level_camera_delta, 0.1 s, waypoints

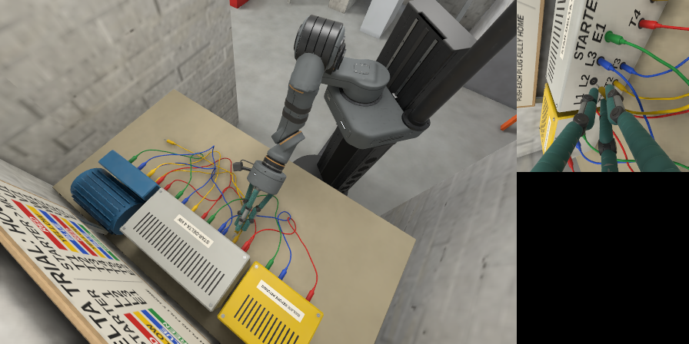R -35 701 169, -44 58 -69, -58 40 71, 15. Base. Camera 831, 2 90 45, 100 -3 0

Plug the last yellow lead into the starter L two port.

R497501498499500500485
